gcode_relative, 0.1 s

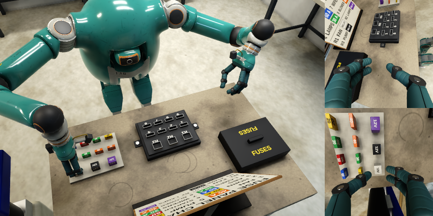R 544 -297 85, 8 0 -100, 100 -1 8, 32, tips 0 -25 145, 12 24 147, -12 24 147. L 465 303 152, 28 -56 -78, -96 -10 -27, 32, tips 0 25 145, 12 -24 147, -12 -24 147. Base. Camera 948 -156 814, -57 23 -79, 35 94 1

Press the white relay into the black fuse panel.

T1 G91 G1 X0.0 Y0.0 Z0.0 A0.0 B0.0 C0.0 S32.4
T2 G91 G1 X0.0 Y0.0 Z0.0 A0.0 B0.0 C0.0 S32.4
